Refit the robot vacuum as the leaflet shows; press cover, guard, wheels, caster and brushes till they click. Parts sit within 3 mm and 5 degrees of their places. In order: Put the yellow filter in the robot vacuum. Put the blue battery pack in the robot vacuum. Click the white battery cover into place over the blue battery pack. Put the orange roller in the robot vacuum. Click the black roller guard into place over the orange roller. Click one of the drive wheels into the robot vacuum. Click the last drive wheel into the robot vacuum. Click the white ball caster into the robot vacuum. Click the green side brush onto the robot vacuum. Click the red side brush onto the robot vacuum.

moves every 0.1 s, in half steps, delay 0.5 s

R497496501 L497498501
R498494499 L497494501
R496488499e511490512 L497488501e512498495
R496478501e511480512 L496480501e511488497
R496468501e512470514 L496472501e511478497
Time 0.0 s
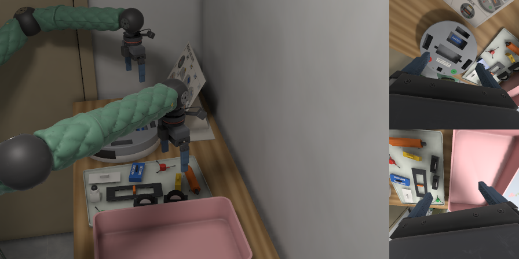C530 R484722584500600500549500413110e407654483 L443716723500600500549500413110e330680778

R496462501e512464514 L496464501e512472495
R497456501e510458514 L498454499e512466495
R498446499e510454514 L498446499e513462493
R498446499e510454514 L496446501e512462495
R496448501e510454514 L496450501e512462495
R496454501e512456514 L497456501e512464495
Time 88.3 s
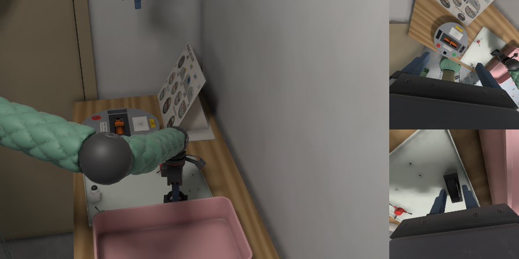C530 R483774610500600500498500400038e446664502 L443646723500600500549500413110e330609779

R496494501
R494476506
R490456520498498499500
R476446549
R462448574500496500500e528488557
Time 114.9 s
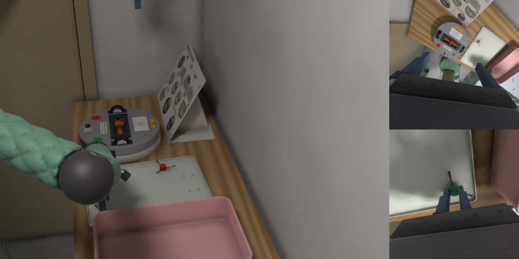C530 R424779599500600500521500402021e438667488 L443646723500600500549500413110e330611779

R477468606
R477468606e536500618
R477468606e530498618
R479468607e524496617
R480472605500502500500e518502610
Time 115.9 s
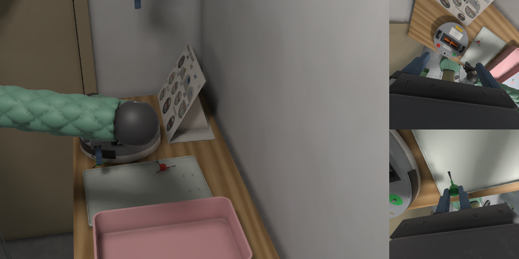C530 R415764652500600500519500402021e459664541 L443646723500600500549500413110e330610778

R484500579e493512582
R489504553e493512556
R493510529
R496504511
hold
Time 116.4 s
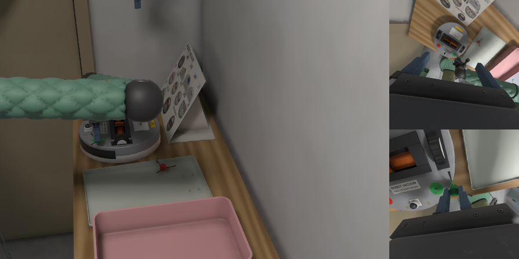C530 R409759681500600500518500402021e461664570 L443646724500600500549500413110e330610778

hold
hold
hold
hold
R501498498
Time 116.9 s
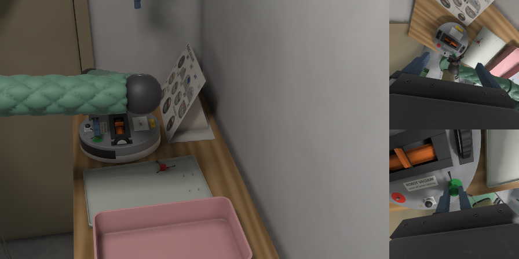C530 R407761692500600500518500402021e459666584 L443646724500600500549500413110e330610778

R501498496
hold
hold
hold
hold
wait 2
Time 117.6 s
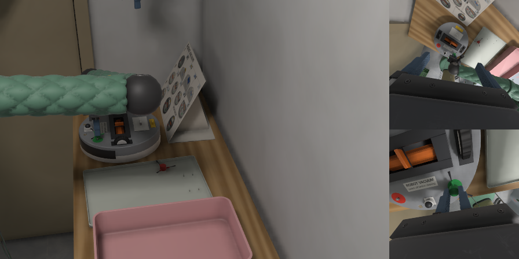C530 R408761692500600500518500402021e459666584 L443646724500600500549500413110e330610778

R497500495
R497506495500502500500
R497512497
R499516497
R499520497
R499524497
R499528497
R499538497
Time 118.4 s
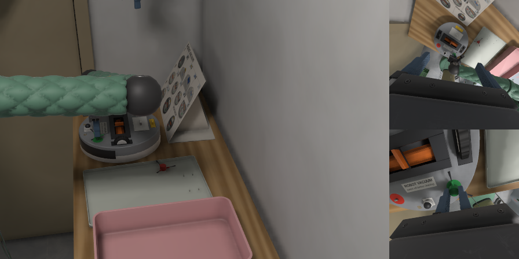C530 R408762691500600500517500401021e459666583 L443646724500600500549500413110e330610778

R499540497
R499538496
R499518496
R499498496e499500504
R499492496
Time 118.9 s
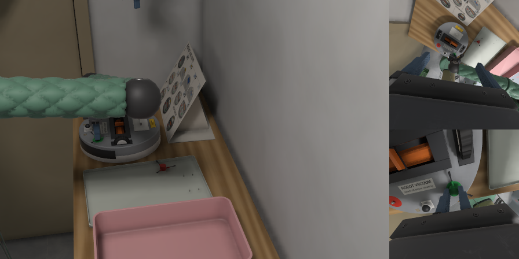C530 R407765691500600500517500401021e459669584 L442646723500600500549500413110e330610778

hold
hold
hold
R497496495500500500500
hold
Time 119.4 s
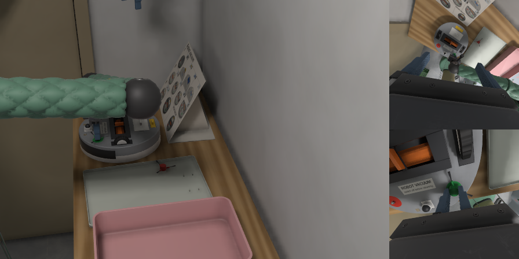C530 R407765691500600500517500401021e459669584 L444647724500600500549500413110e331611778

hold
hold
R497496495500500500515
hold
hold
hold
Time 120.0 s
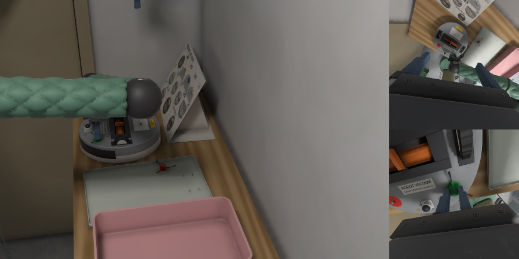C530 R407765691500600500517500401021e459669583 L443646724500600500549500413110e330610778

R501496498
R505482497
R510462495
R532452485500502500500
R559454472498504499504
R583468463e507478444
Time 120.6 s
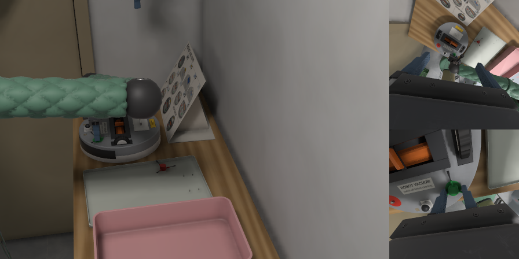C530 R407765691500600500517500401036e459668583 L443646724500600500549500413110e330610778

R588488461500502500500e504488440
R593504458500504500500e503504436
R593510458501506498500e501508444
R589522459e500514454
R590520461500504500500e499508456
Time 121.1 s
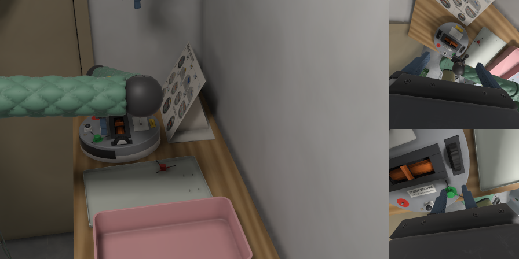C530 R417755687500600500515500401036e460663576 L443646724500600500549500413110e330610778

R585526462500504500500
R588528461501504498500
R583534461501504498500
R580540465500504500500
R565544472500504500500e498528499
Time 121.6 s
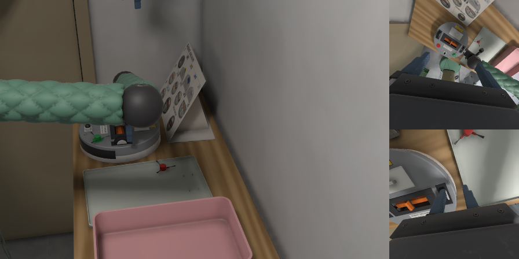C530 R442758677500600500512500401040e461662560 L443646724500600500549500413110e330610778

R546546479e499522504
R525540487
R510528495
R500514500
hold
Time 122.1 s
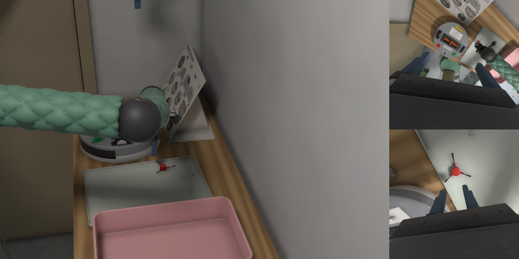C530 R464768667499600500508500400040e460666549 L443646723500600500549500413110e330610778

hold
hold
hold
hold
R497496503
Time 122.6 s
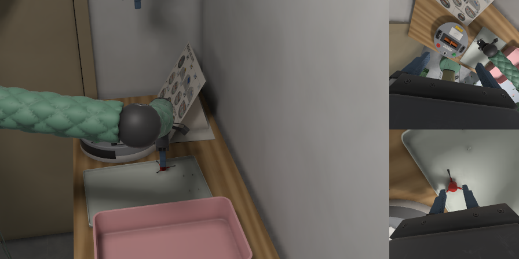C530 R470777664500600500507500400040e460670548 L443646724500600500549500413110e330611778

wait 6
R499510502
R499522502
R499524502
R498516499
R498506499
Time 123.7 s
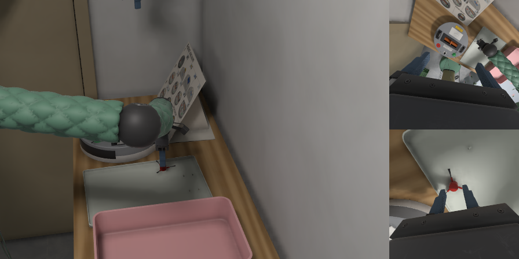C530 R470776665500600500507500400040e460670549 L443646724500600500549500413110e330611778

hold
R498496499500500500460
hold
hold
hold
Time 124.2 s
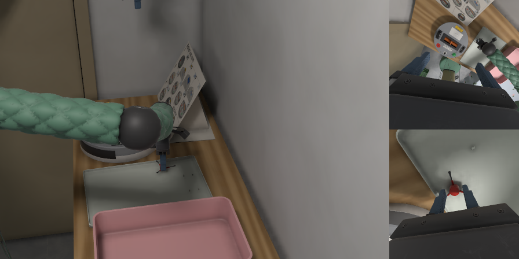C530 R470781665500600500507500400040e460673550 L443646724500600500549500413110e330611778

R497494501
R495476503
R490454505e503484511
R474434523e505472525
R455424542500498500500
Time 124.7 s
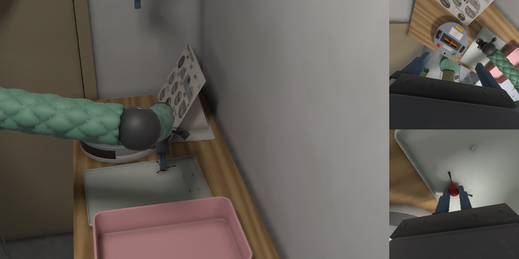C530 R470781665500600500507500400022e460673550 L443646724500600500549500413110e330611778

R440434559498496499500
R428450568
R424462575500498500500e502498580
R423468577500496500500e500494586
R422472576500496500500e497500589
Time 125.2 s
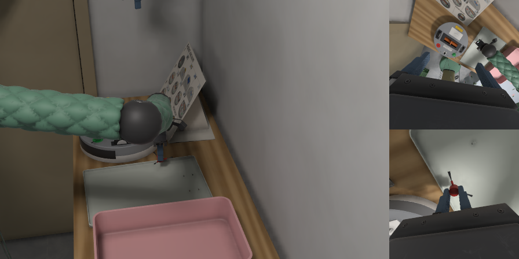C530 R466771669500600500508501400021e460668550 L443646723500600500549500413110e330610778

R422476574500496500500e494506584
R420478575e491508589
R420482575502496501500e487508594
R422486574e484512589
R422488574500496500500e480512596
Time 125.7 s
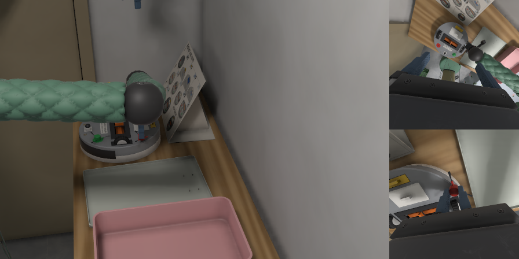C530 R448760688500600499511499401021e461663567 L443646724500600500549500413110e330611778

R420490575e476514597
R422492574502496501500e472516594
R422494574
R423504570500498500500
R431510564500498500500
